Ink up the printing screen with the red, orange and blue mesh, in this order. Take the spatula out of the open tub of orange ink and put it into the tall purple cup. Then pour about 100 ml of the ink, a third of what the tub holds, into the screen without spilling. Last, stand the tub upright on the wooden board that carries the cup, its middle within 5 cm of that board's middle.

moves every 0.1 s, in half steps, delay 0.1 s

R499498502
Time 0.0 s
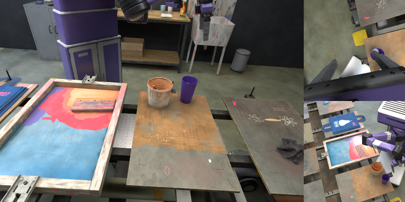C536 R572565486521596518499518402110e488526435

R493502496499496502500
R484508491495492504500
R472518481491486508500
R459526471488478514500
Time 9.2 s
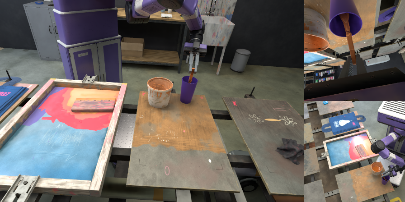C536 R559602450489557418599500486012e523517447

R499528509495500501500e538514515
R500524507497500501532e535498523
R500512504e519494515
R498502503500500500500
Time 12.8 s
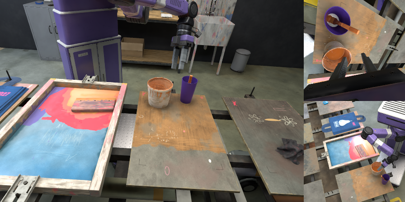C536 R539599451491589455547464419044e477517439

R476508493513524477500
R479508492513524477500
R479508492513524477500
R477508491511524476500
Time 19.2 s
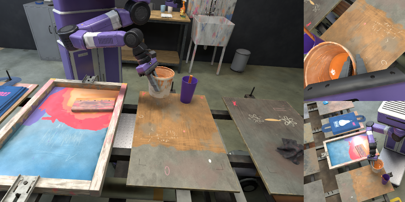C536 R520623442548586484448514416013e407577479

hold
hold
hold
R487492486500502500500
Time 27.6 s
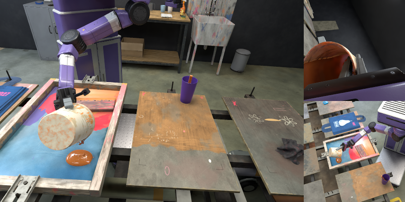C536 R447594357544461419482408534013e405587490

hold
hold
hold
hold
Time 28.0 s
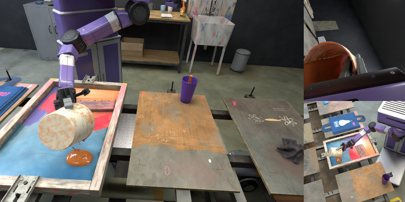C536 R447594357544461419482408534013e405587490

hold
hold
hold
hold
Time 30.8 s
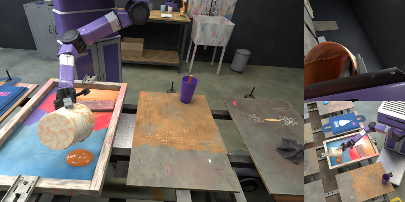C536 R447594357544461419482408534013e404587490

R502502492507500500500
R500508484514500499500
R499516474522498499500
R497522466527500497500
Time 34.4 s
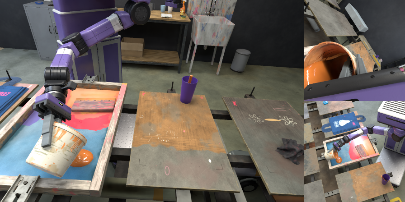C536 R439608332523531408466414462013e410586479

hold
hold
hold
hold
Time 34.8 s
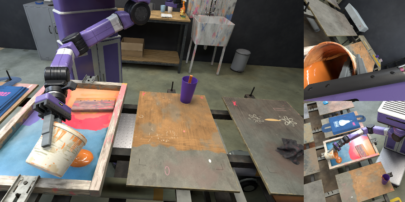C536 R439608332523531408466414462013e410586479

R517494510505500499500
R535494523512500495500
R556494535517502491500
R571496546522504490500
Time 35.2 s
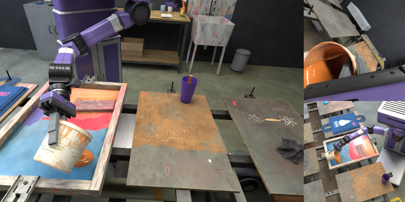C536 R444608335523537410464417457013e410587480

R583496553526506487500
R588498556529506487500e505494487
R592500556529504487500e507486481
R592502556529504487500
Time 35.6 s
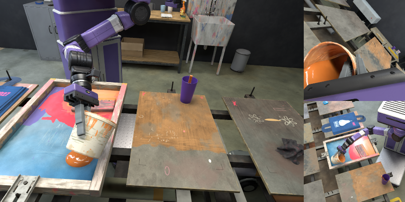C536 R461608347523552418454431443013e411589479

R592504556529504487500
R591506558529504487500
R593508559531504486500
R593510559531504486500
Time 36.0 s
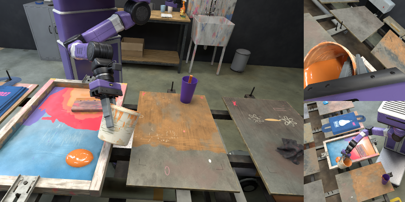C536 R481610359527566430446450432013e414587474

R593512559529504487500
R590512559529504487500
R590514559531504486500
R590516559531504486500
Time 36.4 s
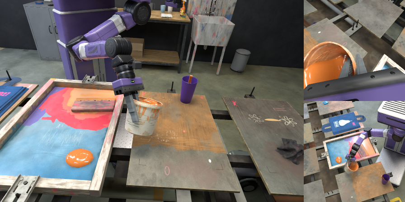C536 R501613371532577445439472425013e420586467

R590518559530504488500
R589518558529504487500
R589518558529504487500
R587520557529504487500
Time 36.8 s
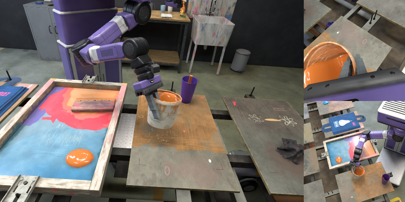C536 R521618384539584462435495424013e429587459

R583530553528504488500
R574542548525504489500
R548558533517502491500
R520568516507500495500
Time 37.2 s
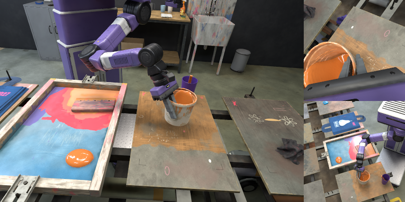C536 R538627394545586477433515427013e439592455

R504556505504500498500
R498538503
R499524502
R501520503503500499532
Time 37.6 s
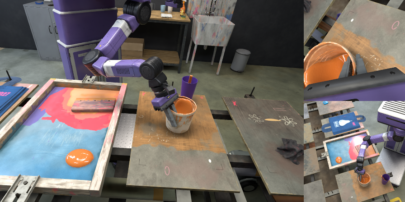C536 R539639395545586479433517428013e441599458

hold
hold
R501500503500500500500
hold
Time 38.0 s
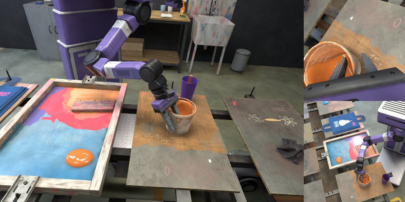C536 R539641395546587479433518428045e441601459

hold
R500498500
hold
hold
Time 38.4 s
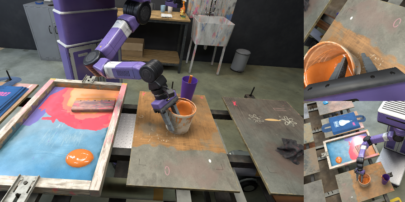C536 R539641395545587479433518428045e441601459

hold
R498478503
R496458502
R494440503
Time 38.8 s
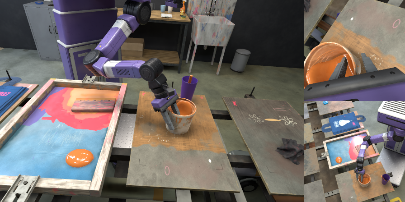C536 R539638396546587479433518428045e441600458

R490426506
R483414509
R481408512
R479406513
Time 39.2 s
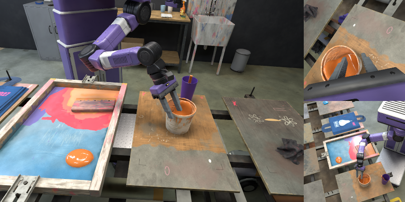C536 R536622397545587479433518428045e438592455

R477412512
R481432510
R487454506
R494478503
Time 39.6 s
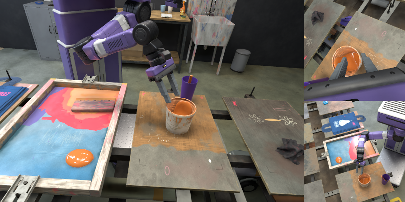C536 R532605399545587479433518428045e434582453

R499492502
R501498503
hold
hold
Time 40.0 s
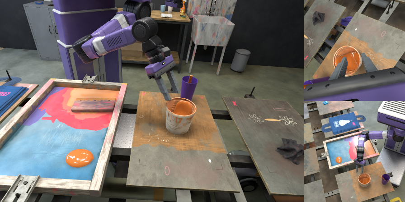C536 R531604399545587479433518428045e434581452

hold
hold
R500500500
hold
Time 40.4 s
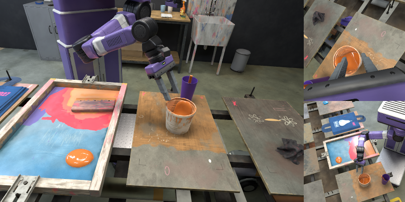C536 R531604399545587479433518428045e434581452

hold
hold
hold
hold
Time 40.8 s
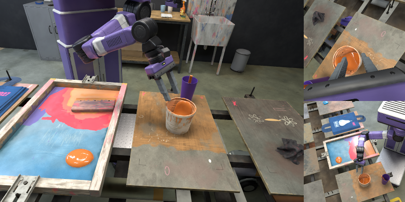C536 R531604399545587479433518428045e434581453

hold
hold
hold
hold
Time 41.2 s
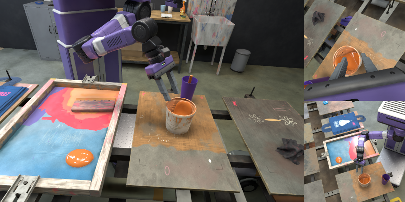C536 R531604399545587479433518428045e434581453

hold
hold
hold
hold
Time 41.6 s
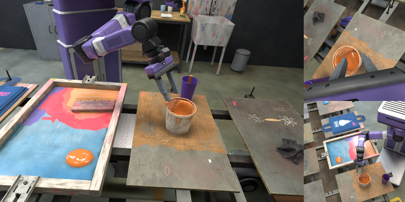C536 R531604399545587479433518428045e434581453

hold
hold
hold
hold
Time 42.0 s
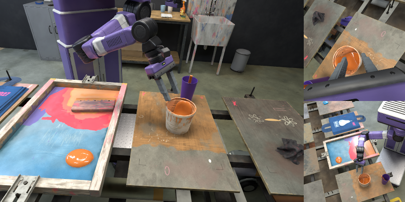C536 R531604399545587479433518428045e434581453

hold
hold
hold
hold
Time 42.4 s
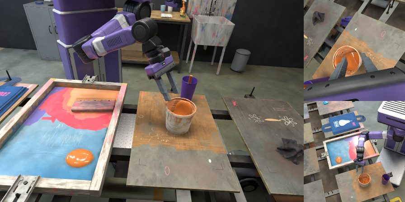C536 R531604399545587479433518428045e434581453

done
